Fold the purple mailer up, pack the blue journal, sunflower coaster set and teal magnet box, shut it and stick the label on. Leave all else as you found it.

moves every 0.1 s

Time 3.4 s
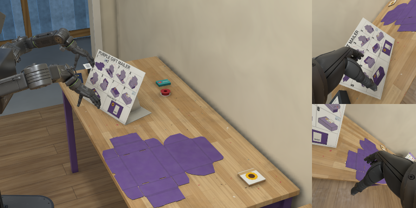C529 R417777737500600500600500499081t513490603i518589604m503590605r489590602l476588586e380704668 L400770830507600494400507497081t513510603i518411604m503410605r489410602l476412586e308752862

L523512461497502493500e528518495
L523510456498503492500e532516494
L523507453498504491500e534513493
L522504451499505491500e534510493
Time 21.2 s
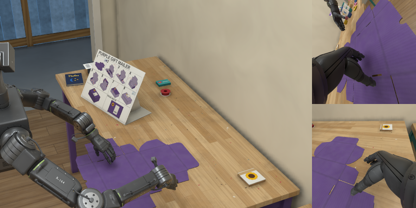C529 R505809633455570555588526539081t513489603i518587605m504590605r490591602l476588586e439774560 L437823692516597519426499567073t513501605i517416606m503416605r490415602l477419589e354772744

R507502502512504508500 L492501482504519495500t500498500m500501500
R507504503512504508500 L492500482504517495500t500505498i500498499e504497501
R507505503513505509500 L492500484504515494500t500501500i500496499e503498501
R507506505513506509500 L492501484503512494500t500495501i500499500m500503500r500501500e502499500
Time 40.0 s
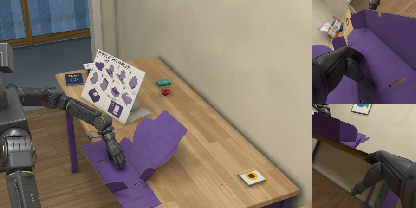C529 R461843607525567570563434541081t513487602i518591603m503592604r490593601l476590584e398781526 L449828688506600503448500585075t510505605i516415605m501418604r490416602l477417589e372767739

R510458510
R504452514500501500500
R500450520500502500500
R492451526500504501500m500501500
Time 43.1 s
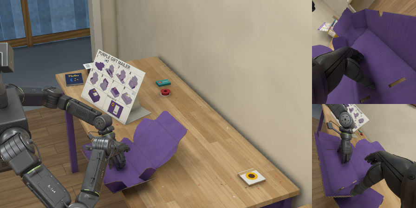C529 R457788645505598521539479590081t513487602i518591603m503592604r490593601l476590584e428782550 L449828688506600503448500585076t510505605i516415605m501418604r490416602l477417589e372767739

hold
hold
R503502512495483496500t500503501m500499500r500497501l500498502e518485507 L495495501500496502500
R505505524490466492500t500510503i500496502m500497501r500496501l500497503e531477520 L493476503499491502500
R507508532487453489500t500504501m500496501r500496501e541468530 L489457506498486502500t503500500m502499501
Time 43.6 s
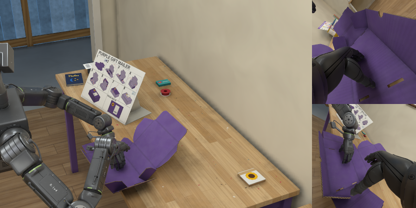C529 R458789647506598517527482595081t513490603i518591603m503591604r490590602l476589585e432779552 L449827688504600503445500584075t512504605i517416605m503417605r490416602l477417589e371766740

R506510534486450489500t500509502i500496501r500496501l500497502e541465536 L486441510497483502500t501502499i501499500m501498500r500498500l500498499
R505513530488455490500t500497499i500499500l501500500e535468537 L479438514497481503500t500504499i500497500m500497500r500497500l500497498
R505516526490462492500t500499500i500498501m500496500r500497500l500499501e528473535 L475442518496480504500
R505519520493473494500t500503501i500496501m500498500l500498501e518483528 L475454522495478506500t500503499i500497499m500497500r500497500l500497498
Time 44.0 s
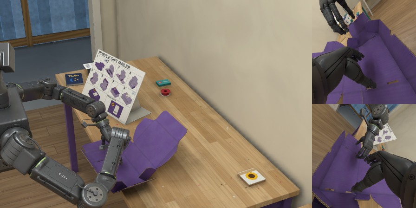C529 R460793657510599508477495597081t513493604i518588605m503588605r490586602l477587586e443769563 L444809692502600501430501572080t512507604i518414605m503415605r490414602l477417588e364758747

R505523514495484496500t500502501i500497501m500497501l500498501 L478467525494477508500t500501500i500499500
R505529509497492499500m500498500 L481481530491474511500t500502499i500498499m500497500r500498500l499496498
R505536506498497502500i500499500m500497500r500499500l500502499 L484488535488471514500t500501500i500498499m500499500
R504543504498499504500t500504501i500498501m500499500l500499501 L487494541484467516500t500502500i500498499m500498500r500498500
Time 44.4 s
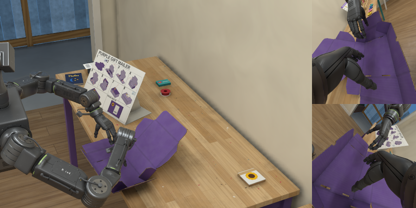C529 R462799661512599505464500593077t513495605i518584605m503585605r490585602l477585587e445769569 L438801699495600494416499554081t512509603i517413605m503412605r490412602l477415587e355753752

R504547503498500505500t500501500i500499500m500499500r500499500l500502499 L489496545481465518500t500500501i500499500m500501500r500501500
R503548502498500504500t500504501i500498500m500498500l500498501 L491498547479464519500t500501500i500499500m500499500r500499500l500499499
R502546501499500504500t500510501i500494501m500496500l500498501 L492499547478464519500i500499500m500499500
R501540500t500519502i500492501m500494500 L496500546477465518500
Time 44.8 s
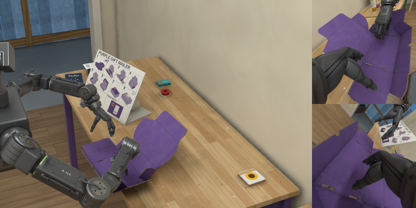C529 R463815662506600502463500593068t513499606i517578607m504582605r490584602l477584588e442774572 L434799714483592466402488517081t512510603i518411604m503411605r490410602l477414587e347752754

R500533500499500501500t500519501i500493500 L501503544477466516500
R500527500t499490498i500511497m500503500l500501500 L510507543475467514500
R499523500i500514497l499500500 L520512543474466513500
R500521499499500499500l500499500 L529518540474466511500
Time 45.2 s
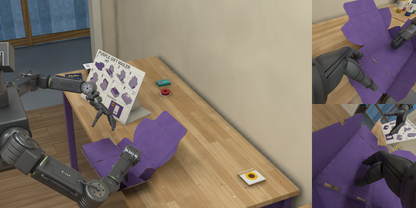C529 R463825662505600502463501593064t512503606i517578607m504582605r490584602l477584588e441777574 L436801726487577437405473487081t512510603i518411604m503411605r490410602l477415587e344753754

R499519499 L535523535474466510500
R499516499498500499500l500501499 L537528524476468508500
R499515498i501505498 L536532513479471507500e528522486
R499516499t501503501m500499501 L535533499484477505500e528521485
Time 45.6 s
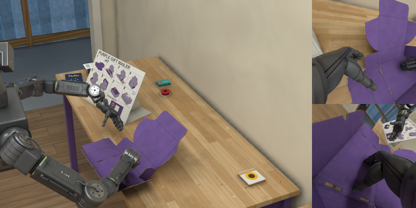C529 R463827662506600502463500593073t512496605i517581607m503583604r490584602l477580590e440778575 L445806735503558419414459468081t512510603i518411604m503411605r490410602l477415587e352759751

Rt501508501i501502499m500498501 L533531487489483504500e526518485
R499516499t501511501i501500500m500497501 L526523473494490502500e519513489
Rt501512501m500497501 L516513464
L497504464503499498500
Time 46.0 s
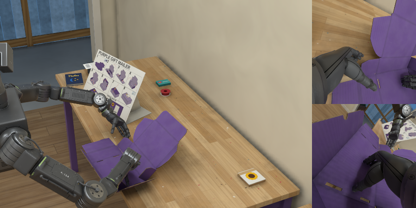C529 R463827662506600503463500593074t512496604i517581607m503583604r490584602l477580590e440779575 L455815729516548414423451459081t512510603i518411604m503411605r490410602l477415587e358764747

Rt501511501 L479498469507502497500
Rt501510502i501501500 L469497477512504494500
Rt501508502m500498502 L468497481516505492500
Rt501507501i501502499m500498501 L470499483519506491500i500502501
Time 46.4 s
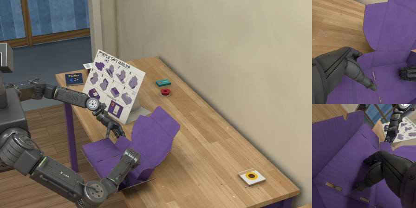C529 R463827662506600503463499593073t512496605i517581607m503583604r490584602l477581589e440779575 L448814721517556419420460455081t512510603i518409603m503411605r490410602l477415587e350761751

Rt501508501i501501500 L472500484521506490500i500503501
Rt501512501i500499500m500497501 L474502484522506491500
L477503482522505492500i499503501
Rt501510501i501499500 L483504477523504493500
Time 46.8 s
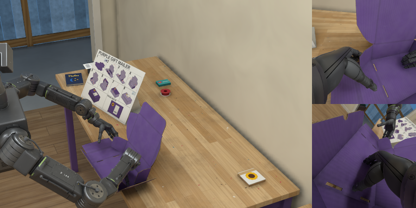C529 R463827662506600503463499593074t512497605i517582606m503583604r490584602l477581589e440779575 L440815716519572433414478453081t512510603i518411604m503411605r490410602l477415587e343757753

Rt501509501i501500500m500497501 L490504472523504494500
Rt501506501m500498501 L498503468522503495500
Rt501505501i501501500 L505502465519501496500
Rt501503501i501502500m500499501 L514502463515500498500e528520487
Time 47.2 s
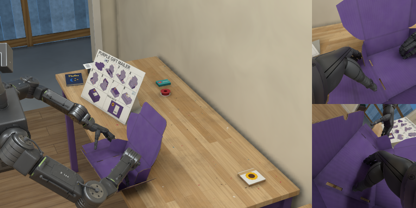C529 R463827662506600503463499593074t512496604i517582606m503583605r490584602l477581589e440779575 L438817708520585451412494453081t512510603i517411604m503411605r490410602l477415587e343761752

L522501464512500499500i501502501e535519485
L524500470510501500500e537513485
Rt501507501i501501500m500498501 L520496479509503501500t500498501i501502501m500503500r500503500l500499500
Rt501509501i501500500 L509483491508508502500t500496501m500502500
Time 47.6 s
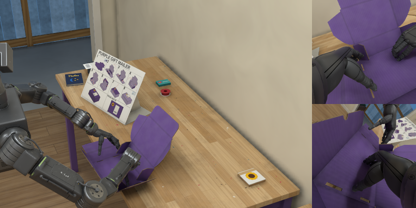C529 R463827662506600503463499593073t512496605i517581607m503583604r490584602l477582589e440779575 L444817698520590462412500453081t512510603i517412605m503411605r490411602l477415587e353766748

Rt501510501i501499500m500497501 L498470502509514503500t500486503i500506502m500505501r500506500l500502501
L493462509510520504500t501473504i500513503m500508501r500504500
Rt501509501i501499500m500497501 L492463513510524504500t501471502i500515503m500509501r500505500l500503502
Rt501506501i501500500m500498501 L496472514510526503500t502468498i500517502m500510500l500503501
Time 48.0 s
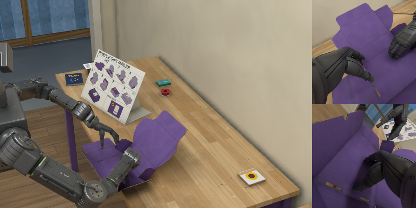C529 R463827662506600503463499593074t512497604i517583606m503583604r490584602l477582589e440779575 L442807700511594469405501468053t513487608i517424608m503419606r490417602l477416588e354758750

Rt501505501i501501500 L499481513510528502500i500512500m500507499r500504500l500503502
Rt501503501m500499501 L503487512510530501500t499516498i501501498m500512499r500515500l500509503
Ri501502500 L506491512510532500500t499518499i501500497m500508500r500514500l499510502
Rt501502501 L508493512510534499500t499522499i500493498m500501500r500505500l500504501
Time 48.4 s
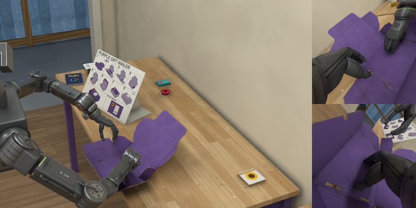C529 R463827662506600503463499593074t512496605i517582606m503583604r490584602l477582589e440779575 L442802703502597476400501494034t513478606i517434607m503430605r490426602l477424591e354751752

Rt501505501i501501500m500498501 L511494512510537498500t500501499i500504499m500505500r500507500l500505501
Rt501509501i501499500m500497501 L513496512511540497500t500502500i500499500m500499500r500499500l500501500
Rt501512501i501498500 L515497511511543497500t500503500i500497500m500498500r500498500l500499500
L518497511511546496500r500495500
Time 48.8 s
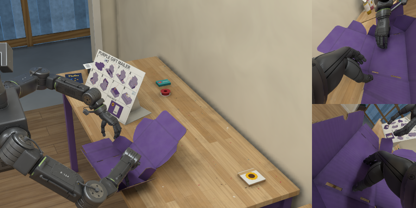C529 R463827662506600503463499593074t512496605i517583606m503583604r490584602l477582589e440779575 L445801707496599490408500538045t513489605i518432606m503432605r490431602l477429592e359748752

L521497511510548496500t500502500i500499500m500499500r500499500l500499500
Rt501508501i501499500m500498501 L524498511510551495500e537500483
Rt501506501i501500500 L525499510509550495500
Rt501504501i501501500m500499501 L520500507507538495500l500501500
